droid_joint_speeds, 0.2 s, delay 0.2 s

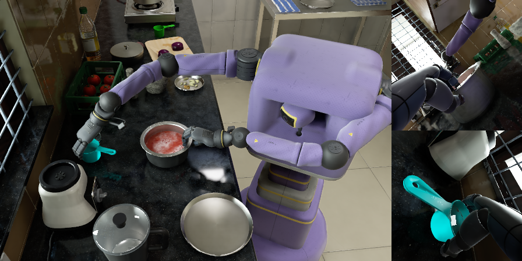R joints 92 72 -86 64 66 -51 7, 570 -680 51, -5 -32 -95, 97 -23 2, 71, tips 15 -3 106, 26 84 107, 7 84 107. L joints 81 -20 -91 69 25 -19 50, 410 -355 73, 16 -61 -78, -20 75 -63, 2, tips 17 -31 105, 26 -48 106, 7 -48 106. Torso joints 297. Camera 1177 43 899, -68 -32 -66, -43 90 0

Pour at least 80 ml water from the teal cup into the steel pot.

[0.19, 0.11, 0.09, 0.69, -0.40, -0.71, 0.76, 0.31, 0.002, -0.006, 0.004, 0.000, 0.000, 0.000, 0.000, 0.000, 0.000, 0.00, 0.00, 0.00, 0.00, 0.00, 0.00, 0.00, 1.00, 0.000, 0.000, 0.000, 0.000, 0.000, 0.000, 0.000, 0.000, 0.000, 0.000]
